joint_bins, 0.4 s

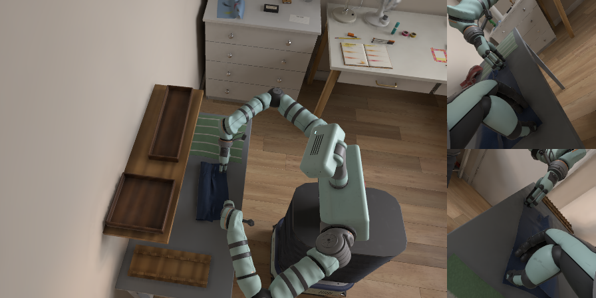R joints 89 69 -60 101 131 -72 -17, 560 -139 813, 0 0 -100, 10 99 0, 25, tips 13 20 105, 18 58 105, 4 58 105. L joints 80 61 -47 115 112 -79 14, 514 83 813, 0 1 -100, -24 97 1, 25, tips 12 -21 105, 18 -58 106, 4 -58 105. Torso joints 85. Base. Camera 523 629 2111, 3 -55 -83, -99 -12 4

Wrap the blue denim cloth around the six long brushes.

128 127 128 126 128 128 127 80 128 128 127 128 128 128 128 128 128 127 127 128 127 127 129 126 80 128 128 128 128 128 128 128 128 128 128 128 128 128
